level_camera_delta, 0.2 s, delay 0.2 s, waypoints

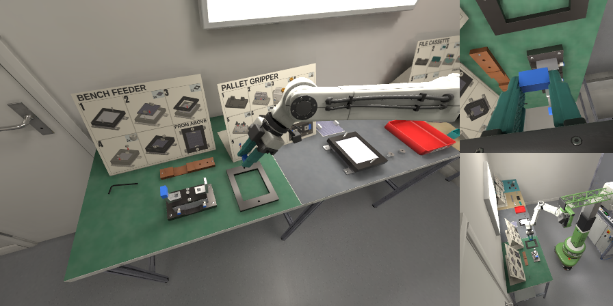R 46 412 318, -52 84 -16, 29 0 -96, 30. Base. Head -22 50. Camera 568, 0 77 64, 100 0 0

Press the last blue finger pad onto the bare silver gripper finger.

R500500500500501500470 B495529500 E499499
